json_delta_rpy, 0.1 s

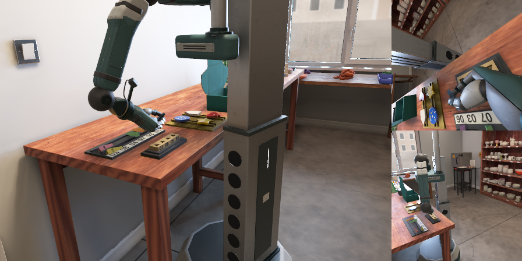R 102 307 101, 38 -92 -12, -62 -16 -77, 0, tips 14 36 125, 16 58 126, 6 43 71. Base. Camera -701 922 384, 68 -66 -32, -71 -71 -3

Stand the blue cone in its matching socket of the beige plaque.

{"arm": {"position": {"x": -1.2, "y": -3.1, "z": -0.4}, "rotation": {"roll": -0.5, "pitch": 6.4, "yaw": 5.0}}}
